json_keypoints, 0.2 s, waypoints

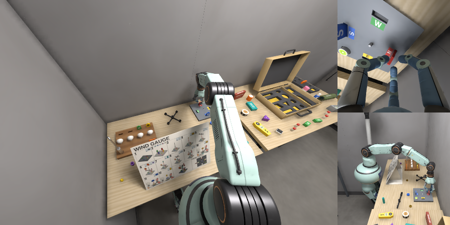R 639 -268 59, 0 -18 -98, 100 3 -1, 25, tips 0 -20 147, 18 11 146, -17 10 146. Base. Camera 43 189 771, 60 -17 -78, -27 -96 0
{"arm": {"points": [638.7, -245.8, 176.5, 616.3, -268.6, 58.7, 660.9, -267.3, 58.4], "thumb": [0.0, -20.4, 146.6], "index": [17.5, 10.5, 146.3], "middle": [-17.4, 10.1, 146.4]}, "base": [0.0, 0.0, 0.000]}

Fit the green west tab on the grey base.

{"arm": {"points": [637.1, -233.9, 207.5, 614.1, -256.5, 89.7, 659.5, -255.5, 89.4], "index": [18.0, 11.2, 146.1], "middle": [-17.4, 10.4, 146.6]}, "base": [-0.2, 0.0, 0.000]}
